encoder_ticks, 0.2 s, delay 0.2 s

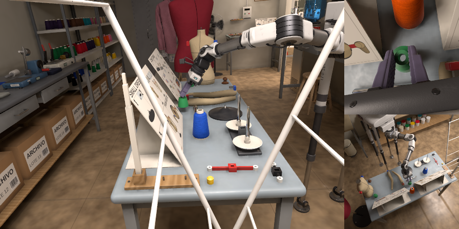R joints -20 107 108 90 105 53 -67, 880 -249 100, 56 -15 -81, -25 -97 1, 21. Torso joints 602. Base. Camera 1212 851 467, -22 -90 -38, -96 27 -8
1826,3270,3281,3074,3248,2651,1289,21,602,0,0,2048

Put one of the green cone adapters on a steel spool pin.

1690,3291,3156,3196,3250,2778,1239,0,602,0,0,2048
